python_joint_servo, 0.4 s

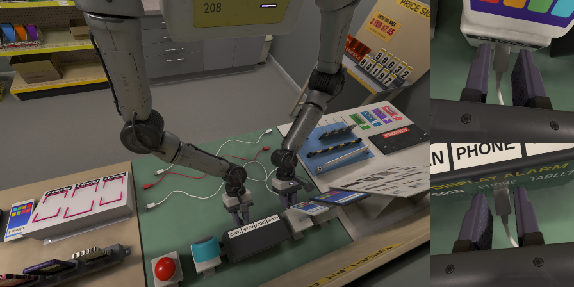R joints 12 8 -75 66 -38 -55 -84, 363 -1 62, 72 2 -69, 3 -100 0, 25. L joints 1 29 -58 81 -37 -42 -89, 357 203 64, 70 2 -71, 3 -100 0, 25. Torso joints 717. Base. Camera 502 -205 788, -54 24 -81, 30 95 8
right.servo_j([0.210, 0.134, -1.312, 1.151, -0.671, -0.953, -1.469])
right.gripper.move(0.025)
left.servo_j([0.018, 0.511, -1.009, 1.415, -0.650, -0.730, -1.554])
left.gripper.move(0.025)
torso.move(0.717)
base.move(0.000, 0.000, 0.000)

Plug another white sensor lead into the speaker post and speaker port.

right.servo_j([0.133, 0.219, -1.288, 1.392, -0.668, -1.125, -1.510])
left.servo_j([-0.073, 0.565, -0.983, 1.618, -0.634, -0.899, -1.565])
